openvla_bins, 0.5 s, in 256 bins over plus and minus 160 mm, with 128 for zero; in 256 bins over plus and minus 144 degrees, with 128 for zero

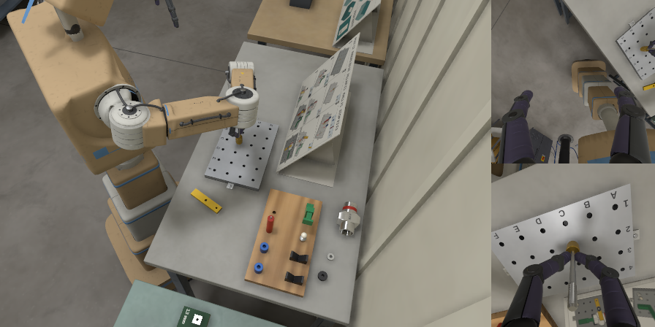R -26 -117 1419, -1 54 84, 59 -67 44, 3, tips 0 -11 146, 0 9 147. L -279 -533 1312, 0 55 84, 55 70 -46, 126, tips 0 75 146, 0 -74 147. Base. Camera 1207, 0 -55 -84

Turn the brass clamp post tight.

128 129 128 128 105 92 35 128 121 129 128 136 129 128 128 128 128 128 128 255 128 128 128 128 128 128 128 128 128
